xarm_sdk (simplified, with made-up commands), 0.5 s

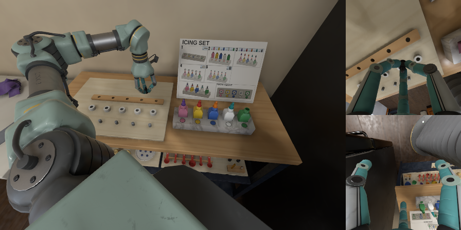R 335 -253 1122, 0 0 -100, 0 100 0, 142, tips 0 -82 147, 71 41 147, -71 41 147. L 401 496 979, 0 0 -100, 57 -82 0, 10, tips 0 12 146, 13 -7 146, -10 -6 146. Base. Head 41 49. Camera 83 53 1403, 50 43 -75, 65 -76 0
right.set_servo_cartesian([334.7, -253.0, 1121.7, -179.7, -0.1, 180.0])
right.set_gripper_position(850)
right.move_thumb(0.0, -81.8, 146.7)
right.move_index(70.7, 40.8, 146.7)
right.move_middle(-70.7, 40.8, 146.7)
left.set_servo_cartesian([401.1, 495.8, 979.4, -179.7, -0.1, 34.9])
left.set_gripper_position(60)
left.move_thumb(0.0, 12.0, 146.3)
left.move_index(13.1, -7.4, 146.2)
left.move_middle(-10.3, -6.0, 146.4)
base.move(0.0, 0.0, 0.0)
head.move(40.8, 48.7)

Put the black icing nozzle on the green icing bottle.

right.set_servo_cartesian([334.9, -253.0, 1122.1, -179.8, -0.1, 180.0])
left.set_servo_cartesian([467.0, 362.3, 1003.8, -180.0, 0.0, 34.9])
left.set_gripper_position(0)
left.move_thumb(0.0, 5.2, 142.8)
left.move_index(4.4, -2.7, 141.9)
left.move_middle(-1.6, -0.9, 141.6)
base.move(-0.1, -0.1, 0.0)
head.move(40.7, 48.7)
